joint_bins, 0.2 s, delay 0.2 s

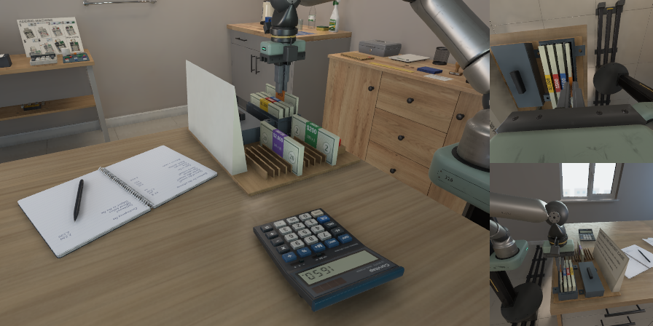R joints -94 -49 -103 88 -48 82 83, 454 -352 107, 0 0 -100, -100 -2 0, 4. Torso joints 463. Base. Camera 913 376 350, -37 -79 -49, -90 44 -1

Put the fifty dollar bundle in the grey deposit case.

128 127 127 129 127 127 127 45 128 128 128 128
